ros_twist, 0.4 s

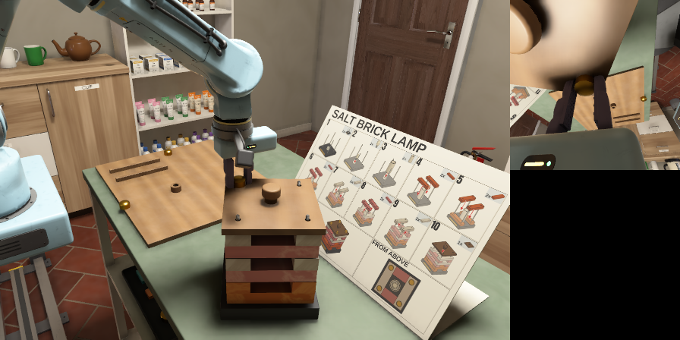R 436 -314 205, -1 0 -100, -99 13 1, 24. Base. Camera 119 -842 544, 51 73 -46, 83 -56 2

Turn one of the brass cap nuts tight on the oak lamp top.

twist: {linear: {x: 0.013, y: 0.018, z: 0.000}, angular: {x: -0.02, y: 0.00, z: -1.95}}
gripper: {position: 0.000}
cmd_vel: {linear: {x: 0.000, y: 0.000}, angular: {z: 0.000}}
